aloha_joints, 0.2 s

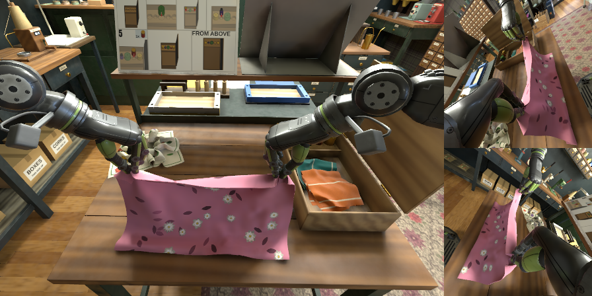R joints 117 55 -105 116 117 -53 -16, 408 -109 220, 1 0 -100, 32 95 1, 0, tips 16 39 125, 20 51 126, 3 46 125, -13 47 121, -27 49 109. L joints 118 65 -104 114 117 -61 -21, 416 203 221, 1 0 -100, -40 92 -1, 0, tips 13 -38 125, 20 -51 126, 3 -52 126, -13 -47 121, -27 -49 109. Torso joints 356. Base. Head 0 40. Camera 108 14 538, 76 -1 -65, 0 -100 1
[2.053, 1.132, -1.808, 1.992, 2.038, -1.060, -0.360, 0.00, 0.013, -0.038, 0.125, 0.020, -0.051, 0.126, 0.003, -0.052, 0.126, -0.013, -0.047, 0.121, -0.027, -0.049, 0.109, 2.050, 0.960, -1.831, 2.025, 2.036, -0.933, -0.274, 0.00, 0.016, 0.039, 0.125, 0.020, 0.051, 0.126, 0.003, 0.046, 0.125, -0.013, 0.047, 0.121, -0.027, 0.049, 0.109, 0.356, 0.000, 0.000, 0.000, -0.001, 0.699]

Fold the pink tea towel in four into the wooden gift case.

[1.994, 1.089, -1.816, 1.919, 2.023, -1.025, -0.411, 0.00, 0.018, -0.072, 0.109, 0.020, -0.032, 0.118, 0.004, -0.043, 0.121, -0.013, -0.048, 0.121, -0.027, -0.049, 0.109, 1.997, 0.923, -1.845, 1.948, 2.028, -0.906, -0.334, 0.00, 0.019, 0.069, 0.110, 0.019, 0.034, 0.118, 0.005, 0.040, 0.121, -0.013, 0.047, 0.121, -0.028, 0.050, 0.109, 0.356, 0.000, 0.000, 0.000, -0.001, 0.700]
